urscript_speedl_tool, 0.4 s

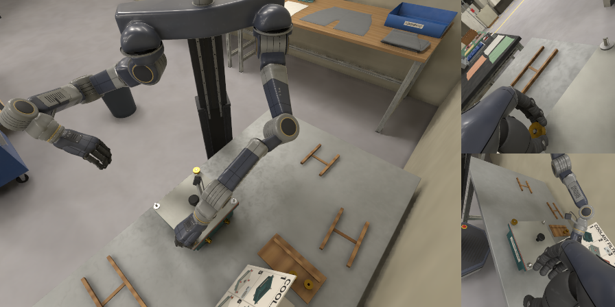R -469 595 499, -1 100 0, 100 1 -4, 40, tips 15 19 124, 21 74 126, 4 74 125, -13 75 122, -28 76 109. L -176 793 305, 0 100 -1, 89 0 46, 15, tips 12 -30 123, 23 -55 123, 7 -66 126, -10 -43 56, -22 -42 51. Base. Camera 916, -4 76 65, 100 5 0

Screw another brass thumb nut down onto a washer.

speedl(in_tool([-0.001, -0.001, 0.001, 0.00, 0.00, 0.00]), a=5) # right
rq_move(149) # right
set_thumb([0.000, 0.000, 0.000]) # right
set_index([0.000, 0.000, 0.000]) # right
set_middle([0.000, 0.000, 0.000]) # right
set_ring([0.000, 0.000, 0.000]) # right
set_little([0.000, 0.000, 0.000]) # right
speedl(in_tool([0.001, 0.003, 0.000, -0.01, 0.01, 0.19]), a=5) # left
rq_move(254) # left
set_thumb([0.002, 0.001, -0.003]) # left
set_index([0.000, -0.003, 0.002]) # left
set_middle([-0.002, 0.010, -0.006]) # left
set_ring([0.000, 0.000, 0.000]) # left
set_little([0.000, 0.000, 0.000]) # left
set_base([-0.001, 0.000, -0.003])
